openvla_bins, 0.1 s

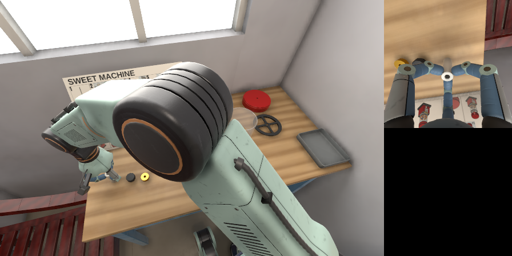R -290 166 599, 0 62 79, -88 -38 30, 16, tips 0 -18 132, 14 8 131, -13 8 132. Base. Camera 619, 0 -62 -79

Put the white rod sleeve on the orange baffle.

135 120 121 128 127 127 3 128 128 128 128 128 128 128 128 128 128 128 128
